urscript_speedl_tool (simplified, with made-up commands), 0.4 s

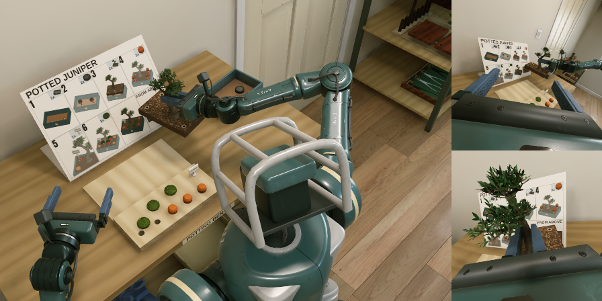R -176 928 1063, -86 17 48, 49 1 87, 19. L -324 850 646, 8 7 99, 100 -4 -7, 110. Base. Camera 1957, 0 74 67, 100 0 0

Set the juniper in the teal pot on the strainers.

right: speedl(in_tool([0.016, 0.071, 0.002, -0.61, 0.03, 0.11]), a=5)
right: rq_move(224)
left: speedl(in_tool([0.000, 0.000, 0.000, 0.00, 0.00, 0.00]), a=5)
left: rq_move(0)
set_base([0.000, 0.000, 0.000])
